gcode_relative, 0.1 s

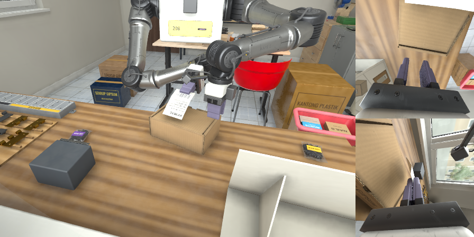R 475 30 159, 88 -34 -31, 29 -11 95, 0. L 580 138 148, 2 -1 -100, -93 36 -2, 28. Base. Camera 1151 102 480, -83 -12 -54, -15 99 1

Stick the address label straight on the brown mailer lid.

T1 G91 G1 X-0.2 Y0.0 Z-5.5 A0.0 B0.0 C0.0 S0.3
T2 G91 G1 X-1.1 Y-2.8 Z-0.3
